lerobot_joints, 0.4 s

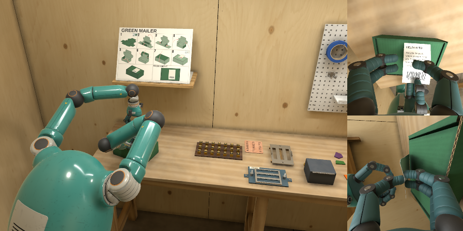R joints 145 27 -103 121 -136 100 131, 521 56 946, 94 -1 -34, -34 1 -94, 0, tips 0 -9 130, 12 5 130, -12 5 130. L joints 138 52 -90 77 -68 92 -33, 578 96 963, 1 0 -100, 5 -100 0, 26, tips 0 22 130, 12 -21 131, -12 -21 131. Torso joints 348. Base. Camera -598 -903 1863, 74 47 -47, 53 -85 -2
{"right_j1.pos": 144.6, "right_j2.pos": 26.6, "right_j3.pos": -103.3, "right_j4.pos": 120.6, "right_j5.pos": -136.4, "right_j6.pos": 99.9, "right_j7.pos": 131.2, "right_grip.pos": 0, "right_thumb_x.pos": 0.0, "right_thumb_y.pos": -9.0, "right_thumb_z.pos": 129.6, "right_index_x.pos": 11.5, "right_index_y.pos": 5.0, "right_index_z.pos": 130.3, "right_middle_x.pos": -11.5, "right_middle_y.pos": 5.4, "right_middle_z.pos": 130.5, "left_j1.pos": 137.9, "left_j2.pos": 51.6, "left_j3.pos": -90.0, "left_j4.pos": 77.4, "left_j5.pos": -67.8, "left_j6.pos": 91.7, "left_j7.pos": -33.1, "left_grip.pos": 21, "left_thumb_x.pos": 0.0, "left_thumb_y.pos": 22.3, "left_thumb_z.pos": 130.1, "left_index_x.pos": 11.5, "left_index_y.pos": -20.9, "left_index_z.pos": 131.0, "left_middle_x.pos": -11.5, "left_middle_y.pos": -20.9, "left_middle_z.pos": 131.0, "t1.pos": 348.3, "forward.pos": 0.0, "left.pos": 0.0, "turn_left.pos": 0.0}

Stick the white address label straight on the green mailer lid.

{"right_j1.pos": 144.6, "right_j2.pos": 26.6, "right_j3.pos": -103.3, "right_j4.pos": 120.7, "right_j5.pos": -136.4, "right_j6.pos": 100.0, "right_j7.pos": 131.2, "right_grip.pos": 0, "right_thumb_x.pos": 0.0, "right_thumb_y.pos": -7.5, "right_thumb_z.pos": 129.0, "right_index_x.pos": 11.5, "right_index_y.pos": 2.2, "right_index_z.pos": 128.6, "right_middle_x.pos": -11.5, "right_middle_y.pos": 3.3, "right_middle_z.pos": 129.1, "left_j1.pos": 135.6, "left_j2.pos": 45.9, "left_j3.pos": -90.0, "left_j4.pos": 73.0, "left_j5.pos": -68.9, "left_j6.pos": 89.5, "left_j7.pos": -33.1, "left_grip.pos": 20, "left_thumb_x.pos": 0.0, "left_thumb_y.pos": 22.3, "left_thumb_z.pos": 130.2, "left_index_x.pos": 11.5, "left_index_y.pos": -20.7, "left_index_z.pos": 131.0, "left_middle_x.pos": -11.5, "left_middle_y.pos": -20.8, "left_middle_z.pos": 131.0, "t1.pos": 348.3, "forward.pos": 0.0, "left.pos": -0.2, "turn_left.pos": 0.0}
